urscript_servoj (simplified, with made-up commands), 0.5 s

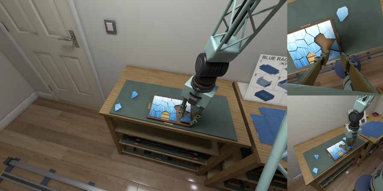R joints -11 24 140 -1 16 -142, 501 93 72, 0 0 -100, -43 -90 0, 52. Torso joints 65. Camera 57 230 674, 66 17 -73, 25 -97 0
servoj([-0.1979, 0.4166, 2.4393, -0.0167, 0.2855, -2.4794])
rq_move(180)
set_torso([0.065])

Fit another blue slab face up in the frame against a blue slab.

servoj([-0.1945, 0.4525, 2.4510, -0.0193, 0.2379, -2.4799])
rq_move(188)
